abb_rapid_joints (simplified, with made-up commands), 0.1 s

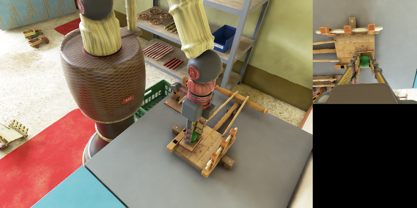R joints -2 22 26 99 0 33 -9, 577 21 95, 0 0 -100, 19 -98 0, 28. Torso joints 255. Base. Camera 856 -344 689, -56 43 -71, 61 79 0
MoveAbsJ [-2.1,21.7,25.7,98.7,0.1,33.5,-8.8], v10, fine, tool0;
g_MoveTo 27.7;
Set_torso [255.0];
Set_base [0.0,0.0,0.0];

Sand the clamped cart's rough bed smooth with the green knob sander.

MoveAbsJ [-1.9,22.6,26.1,98.1,0.0,32.7,-6.9], v50, fine, tool0;
g_MoveTo 0.0;
